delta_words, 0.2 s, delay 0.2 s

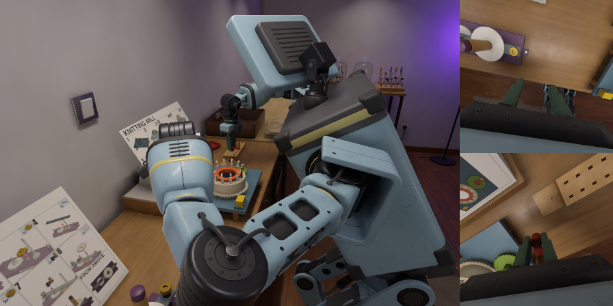R -10 495 1165, -1 100 1, 55 0 83, 21. L -113 409 524, 1 100 0, 30 0 95, 50. Base. Camera 620, -1 41 91, 100 4 0

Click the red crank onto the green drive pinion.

R right 7 up 9 near 43 ccw 35 close 21 L right 0 B500500500
